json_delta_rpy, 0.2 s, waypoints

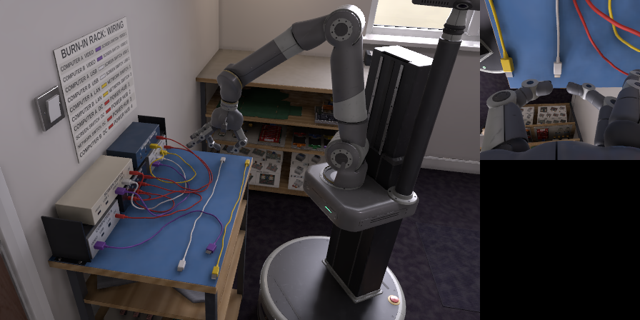R 374 -305 36, 9 -6 -99, 84 -53 11, 23, tips 0 -25 158, 30 123 159, 0 22 160, -30 125 157. Base. Camera 811 855 756, -34 -78 -52, -92 38 3

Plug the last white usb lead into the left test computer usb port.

{"arm": {"position": {"x": 8.6, "y": 18.3, "z": -18.1}, "rotation": {"roll": 0.0, "pitch": 0.0, "yaw": 1.0}, "thumb": {"thumb_x": 0.0, "thumb_y": 0.2, "thumb_z": -0.7}, "index": {"index_x": 0.0, "index_y": 2.9, "index_z": -2.8}, "middle": {"middle_x": 0.0, "middle_y": 0.3, "middle_z": 0.1}, "ring": {"ring_x": 0.0, "ring_y": 0.3, "ring_z": 0.1}}}
